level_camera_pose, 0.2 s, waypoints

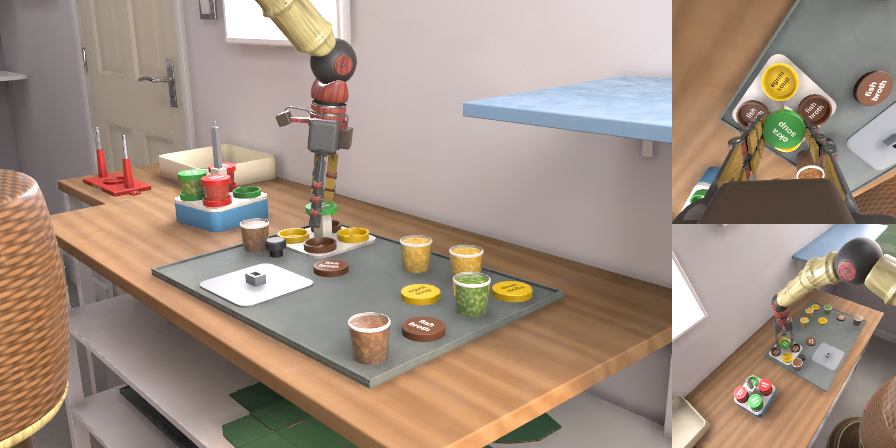R -48 391 1381, -14 99 2, -14 1 -99, 56. Base. Camera 1259, -1 29 96, 100 4 0
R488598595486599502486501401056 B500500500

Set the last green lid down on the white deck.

R488598595486599503486501401070
